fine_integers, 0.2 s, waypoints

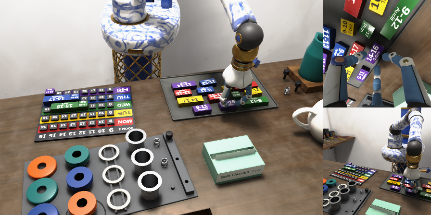R 483 381 49, -9 -3 -100, 97 24 -9, 38, tips 0 -36 146, 20 11 147, -19 11 146. Base. Camera 1272 171 706, -75 -2 -66, -4 100 1
48263,38145,4880,-19013,-24334,1215,3779,0,-3556,14628,1973,1134,14673,-1940,1114,14625,0,0,0

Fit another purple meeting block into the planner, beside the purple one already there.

48281,38312,4549,-18891,-24374,1101,3814,0,-3553,14633,1984,1133,14668,-1962,1174,14600,-7,-9,0
